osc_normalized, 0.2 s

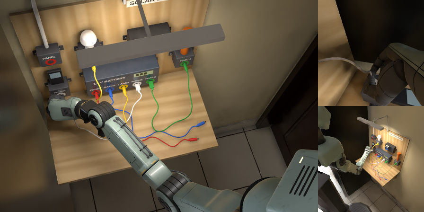R 824 79 996, 69 -32 -65, 40 91 -2, 0, tips 24 44 127, 25 66 130, 8 52 82, -13 49 73. Base. Camera 134 317 2405, 29 -32 -90, -64 -76 7

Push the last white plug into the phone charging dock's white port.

[-0.002, 0.002, 0.000, 0.000, 0.000, 0.000, 1.00, -0.009, -0.077, 0.031, -0.014, 0.084, 0.031, 0.000, 0.003, 0.022, 0.000, -0.006, 0.036, 0.000, 0.000, 0.000]
